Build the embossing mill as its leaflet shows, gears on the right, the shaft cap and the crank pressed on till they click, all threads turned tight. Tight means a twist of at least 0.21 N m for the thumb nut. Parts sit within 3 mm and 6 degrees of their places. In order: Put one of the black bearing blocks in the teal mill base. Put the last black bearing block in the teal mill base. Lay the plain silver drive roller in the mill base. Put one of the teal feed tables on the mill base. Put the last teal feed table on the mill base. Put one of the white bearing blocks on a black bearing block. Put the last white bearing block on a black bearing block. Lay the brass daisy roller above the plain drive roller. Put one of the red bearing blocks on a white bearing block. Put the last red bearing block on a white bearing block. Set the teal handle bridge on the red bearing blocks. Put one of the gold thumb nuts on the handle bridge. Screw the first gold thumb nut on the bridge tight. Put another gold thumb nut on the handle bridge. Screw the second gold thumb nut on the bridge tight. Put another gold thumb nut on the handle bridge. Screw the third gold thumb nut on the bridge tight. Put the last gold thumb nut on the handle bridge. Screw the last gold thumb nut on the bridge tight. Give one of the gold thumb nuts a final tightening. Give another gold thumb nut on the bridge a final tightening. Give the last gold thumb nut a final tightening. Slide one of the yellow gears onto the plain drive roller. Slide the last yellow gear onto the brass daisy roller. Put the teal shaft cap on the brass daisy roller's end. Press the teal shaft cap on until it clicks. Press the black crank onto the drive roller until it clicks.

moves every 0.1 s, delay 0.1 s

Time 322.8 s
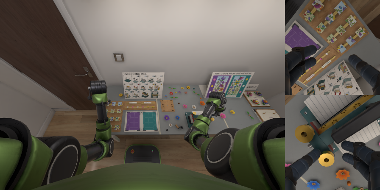C558 R644700327500600500413500550035t500471646i512523646m488524647e575650269 L428657339500600500434500575054t500536645i512466646m488465646e442655259 E500557

R483500512t500504499
R490499518t500505499
R497499522t500506499
R507498523t500506499
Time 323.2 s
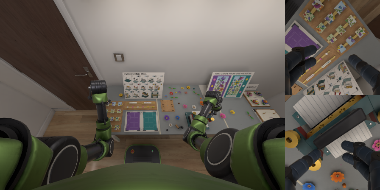C557 R640700333500600499414500551028t500478644i512523646m488524647e574650272 L428657339500600500434500575054t500536645i512466646m488465646e442655259 E500557

R515499520t500502500
R520500511t500499501
R522500501t500497501
R519499492
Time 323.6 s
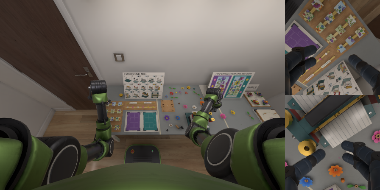C558 R645700336500600499413500550026t500480644i512523646m488524647e578647275 L428657338500600500434500575054t500536645i512466646m488465646e442655258 E500557

R515499484t500495502
R508499479t500494502
R501499478t500493502
R497500480t500494501
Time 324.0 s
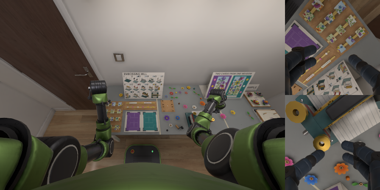C558 R649700331500600500413500549032t500474646i512523646m488524647e578647273 L428657338500600500434500575054t500536645i512466646m488465646e441655257 E500557

hold
hold
R498499499t500502499
hold
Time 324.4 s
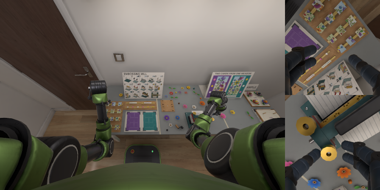C558 R648700329500600500413500550035t500472646i512523646m488524647e578648272 L428657338500600500434500575054t500536645i512466646m488465646e442655259 E500557

Rt500503499
Rt500504499
hold
R497499497t500505499
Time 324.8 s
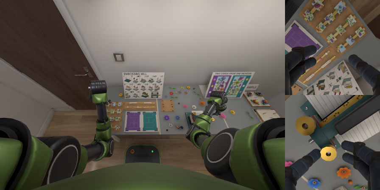C558 R648700329500600500413500550034t500472646i512523646m488524647e577648272 L428657338500600500434500575054t500536645i512466646m488465646e442655258 E500557

R494499494t500505499
R491499493t500505499
R489499492t500506499
R488499494
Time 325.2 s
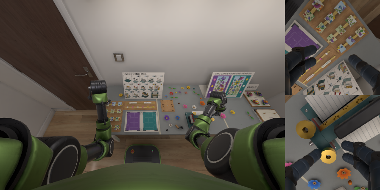C558 R647700327500600500413500550033t500473646i512523646m488524647e576649270 L428657338500600500434500575054t500536645i512466646m488465646e442655258 E500557

R487499496t500507499
R486499499
R486499502
R487498506
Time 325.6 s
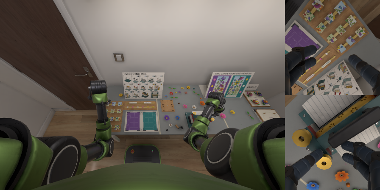C558 R643700327500600500413500550030t500476646i512523646m488524647e574650269 L428657339500600500434500575054t500536645i512466646m488465646e442655259 E500557

R489499508
R492499510t500503499
R494499511
R498499512t500500499
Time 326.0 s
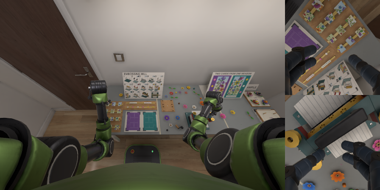C558 R640700330500600500413500550027t500480645i512523646m488524647e573650270 L428657339500600500434500575054t500536645i512466646m488465646e442655258 E500557

R500499512t500497500
R502499511t500496501
R504499510t500495501
R507499509t500495502
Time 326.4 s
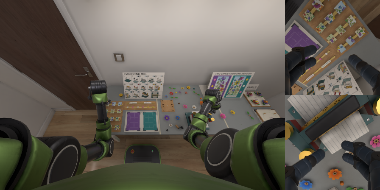C558 R640700334500600499413500550028t500479644i512523646m488524647e575649273 L428657338500600500434500575054t500536645i512466646m488465646e442655258 E500557

R509499508
R511500506t500495502
R512500503t500494501
R513500500
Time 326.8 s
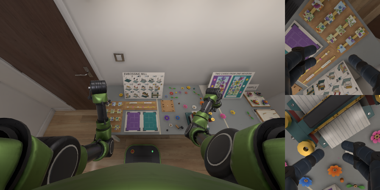C558 R643700336500600500413500550029t500477646i512523646m488524647e577647275 L428657338500600500434500575054t500536645i512466646m488465646e442655258 E500557

R512500497t500495501
R512499494t500494501
R511499491t500493501
R509500488
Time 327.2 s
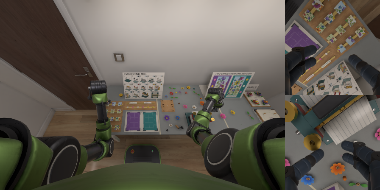C558 R647700336500600500413500550030t500476645i512523646m488524647e579646276 L428657338500600500434500575054t500536645i512466646m488465646e442655258 E500557

R507500486t500494501
R503500486
R501499487t500500501
R498498488t500502500
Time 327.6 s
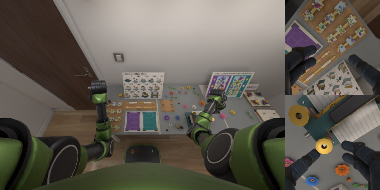C558 R649700332500600500413500550036t500471647i512523646m488524647e579647274 L428657338500600500434500575054t500536645i512466646m488465646e442655258 E500557

R496499489t500504499
Rt500504499
Rt500505499
R498499498
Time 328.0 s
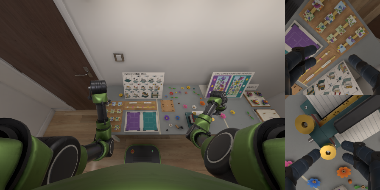C558 R648700329500600500413500550035t500472646i512523646m488524647e577648272 L428657338500600500434500575054t500536645i512466646m488465646e442655258 E500557

Rt500506499
hold
Rt500506498
R500499498t500506498
R504500496t500507498
R505500495t500502499i500495500m500495500
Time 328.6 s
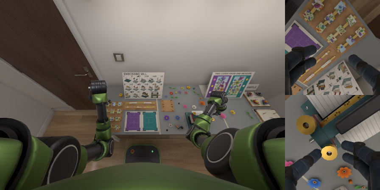C558 R649700329500600500413500550032t500475645i512523646m488524647e578648272 L428657338500600500434500575054t500536645i512466646m488465646e442655258 E500557

R504500496t500499500
Rm500495500
Ri500495500m500495500
Ri500495500m500495500
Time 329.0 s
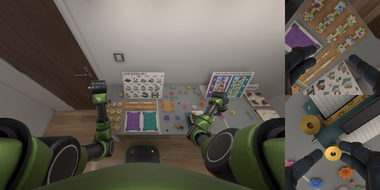C558 R650701328500600500413500550027t500474645i512518647m488518647e578648272 L428657338500600500434500575054t500536645i512466646m488465646e442655258 E500557

Rt500503499i500498499m500497499
Rt500514496i500491496m500490496
Rt500525490i500482492m500482492
Rt500529486i500477489m500476489
hold
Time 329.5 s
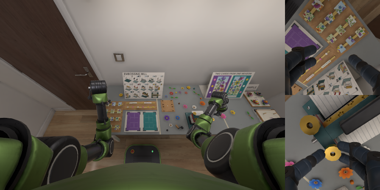C558 R650701328500600500413500550018t500481643i512516646m488516646e578648272 L428657338500600500434500575054t500536645i512466646m488465646e442655258 E500557

Rt500526487i500475489m500475488
hold
R500498499500506500500
R500498499500517500500i500476489
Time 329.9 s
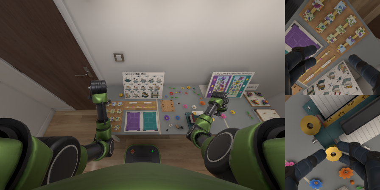C558 R650701328499600500414500551017t500482643i512515646m488516646e579648272 L428657338500600500434500575054t500536645i512466646m488465646e442655258 E500557

R501498499500527500500
R501498499500533499500
R502498499500529499500
hold
